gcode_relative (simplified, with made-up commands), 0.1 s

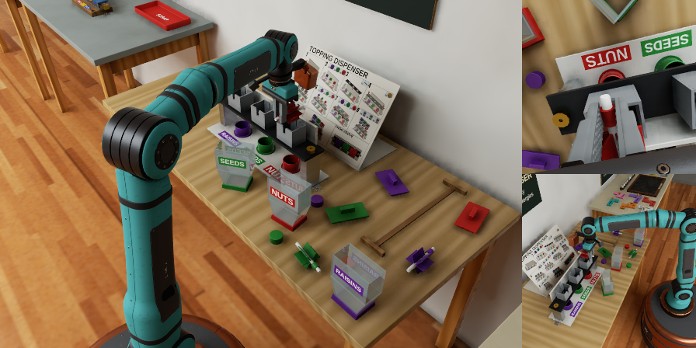R 647 285 226, 0 0 -100, -7 100 0, 15. Base. Camera -52 -683 1000, 41 65 -64, 83 -56 -4

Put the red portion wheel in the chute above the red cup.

G91 G1 X0.5 Y-0.7 Z-2.3 A0.0 B0.0 C0.0 S0.0
